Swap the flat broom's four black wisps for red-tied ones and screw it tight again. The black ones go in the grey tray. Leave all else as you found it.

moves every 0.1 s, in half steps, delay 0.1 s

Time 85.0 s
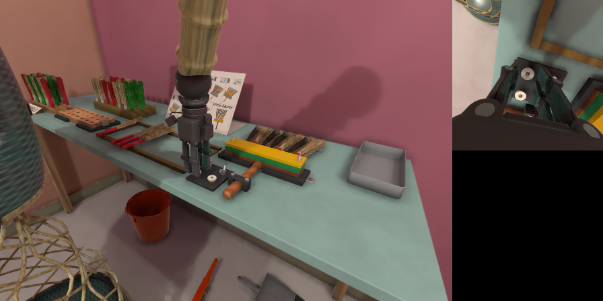C527 R480578380500600500554499584033e499428307

R549456537e500500478
R563458549e508512484
R573464555e512516496
R577468557e514518506
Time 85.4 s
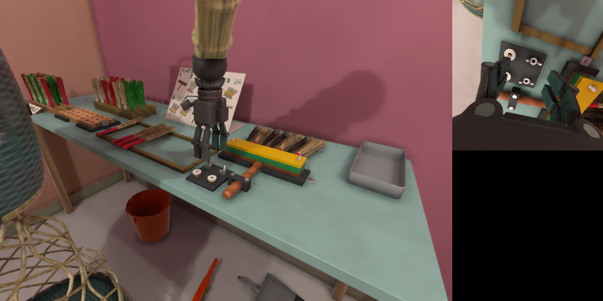C527 R491569389501600500554499584073e499428302

R581476553e516520510
R585484547e518524512
R591492541
R591498537500500500500
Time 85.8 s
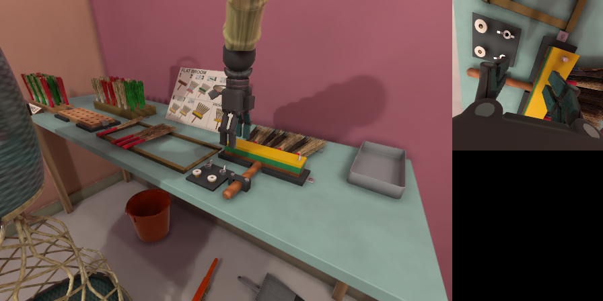C527 R509564399501600500554500584073e503433304

R576512531
R556528523
R530540514
R512542506e514522518
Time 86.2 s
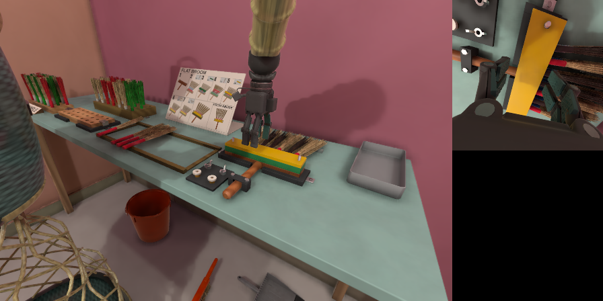C527 R525568405500600500554500584073e507439309

R502530500e510516508
R498516500
R498506500
hold
